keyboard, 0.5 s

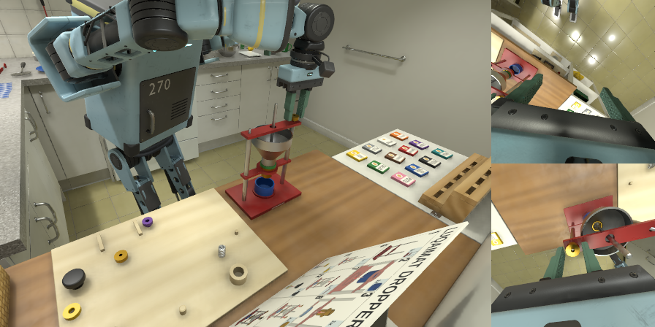R 142 246 605, 0 100 0, -82 0 -57, 33. L 106 139 889, 0 100 0, 49 0 87, 110. Base. Camera 488, 4 56 83, 100 -6 0

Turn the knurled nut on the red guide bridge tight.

R> q56
